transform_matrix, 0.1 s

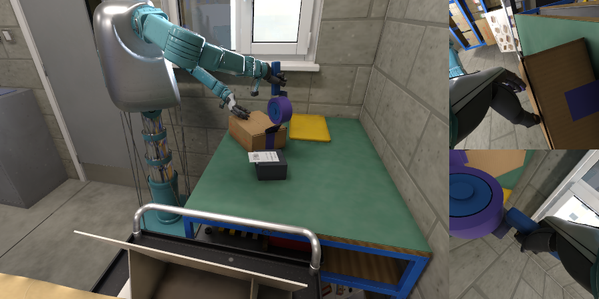R 510 -425 1163, 89 -43 -17, 40 90 -19, 0, tips 43 71 102, 20 36 98, 7 38 67. L 453 -181 936, 69 -55 -46, 59 80 -7, 70, tips 14 -5 124, 21 -89 125, 4 -89 125. Base. Camera -134 -1227 1409, 35 80 -49, 91 -41 -3
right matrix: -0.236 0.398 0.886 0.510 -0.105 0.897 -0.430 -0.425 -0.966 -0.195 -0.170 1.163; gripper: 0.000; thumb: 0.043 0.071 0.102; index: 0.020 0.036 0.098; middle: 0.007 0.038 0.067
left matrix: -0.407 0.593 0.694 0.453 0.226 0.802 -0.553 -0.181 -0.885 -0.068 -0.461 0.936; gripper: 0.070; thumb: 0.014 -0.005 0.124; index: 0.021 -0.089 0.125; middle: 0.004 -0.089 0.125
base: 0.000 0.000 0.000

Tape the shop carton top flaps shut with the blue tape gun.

right matrix: -0.245 0.396 0.885 0.511 -0.119 0.894 -0.433 -0.406 -0.962 -0.211 -0.172 1.162; thumb: 0.039 0.088 0.086; index: 0.020 0.031 0.093; middle: 0.008 0.039 0.059
left matrix: -0.419 0.589 0.691 0.452 0.229 0.805 -0.547 -0.180 -0.878 -0.071 -0.473 0.929; gripper: 0.055; thumb: 0.024 -0.010 0.124; index: 0.024 -0.086 0.126
